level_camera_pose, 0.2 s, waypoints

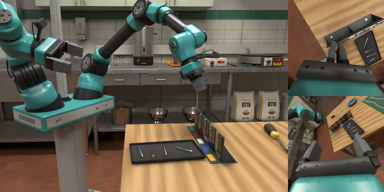R -225 54 726, 96 29 -1, -13 42 -90, 94. L 221 178 866, 39 88 -26, -53 -1 -84, 8. Camera 355, 0 24 97, 100 0 0
R444513432596529499487542410094 L555544467539588474447499416008

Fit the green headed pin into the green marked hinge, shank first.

L555545467540588474446500416000
